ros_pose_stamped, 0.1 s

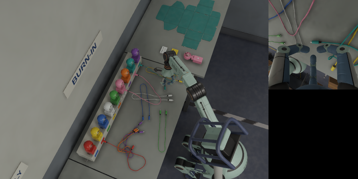R 463 -294 56, -8 38 -92, -36 -87 -33, 22, tips 0 -19 133, 17 10 133, -16 9 133. Base. Camera 211 709 1868, 22 -42 -88, -92 -40 -4
pose: {position: {x: 0.4628, y: -0.2940, z: 0.0558}, orientation: {x: -0.965, y: 0.170, z: 0.076, w: 0.185}}
gripper: {position: 0.0222}
thumb: {thumb_x: 0.0000, thumb_y: -0.0193, thumb_z: 0.1325}
index: {index_x: 0.0167, index_y: 0.0097, index_z: 0.1329}
middle: {middle_x: -0.0163, middle_y: 0.0093, middle_z: 0.1327}
base: {forward: 0.0000, left: 0.0000, turn_left: 0.000}

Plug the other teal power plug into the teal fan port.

pose: {position: {x: 0.4630, y: -0.2957, z: 0.0550}, orientation: {x: -0.968, y: 0.098, z: 0.069, w: 0.221}}
gripper: {position: 0.0227}
thumb: {thumb_x: 0.0000, thumb_y: -0.0200, thumb_z: 0.1326}
index: {index_x: 0.0170, index_y: 0.0097, index_z: 0.1330}
middle: {middle_x: -0.0166, middle_y: 0.0093, middle_z: 0.1328}
